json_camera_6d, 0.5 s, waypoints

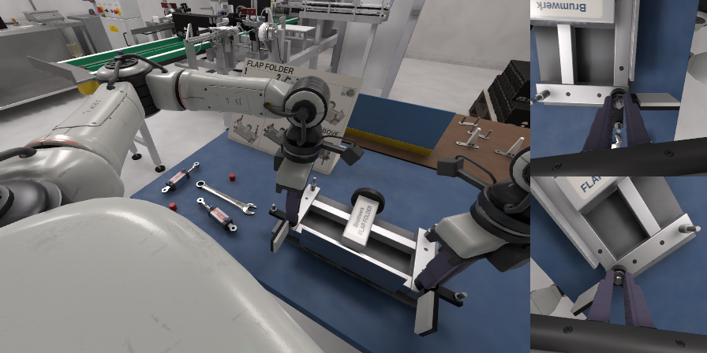R 300 181 393, 0 74 67, 97 -16 17, 16. L 63 81 502, 0 74 67, -36 63 -69, 16. Base. Camera 483, 0 -74 -67
{"right": {"position": [0.300, 0.181, 0.393], "rotation": [-0.236, -0.652, 0.720, 0.972, -0.159, 0.174], "gripper": 0.016}, "left": {"position": [0.063, 0.081, 0.502], "rotation": [0.932, 0.246, -0.267, -0.363, 0.626, -0.690], "gripper": 0.016}, "base": [0.000, 0.000, 0.000]}

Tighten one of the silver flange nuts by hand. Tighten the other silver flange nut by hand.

{"right": {"position": [0.300, 0.186, 0.398], "rotation": [0.743, -0.449, 0.496, 0.669, 0.499, -0.551], "gripper": 0.000}, "left": {"position": [0.062, 0.086, 0.507], "rotation": [0.173, 0.663, -0.728, -0.985, 0.116, -0.128], "gripper": 0.000}, "base": [0.000, 0.000, 0.000]}
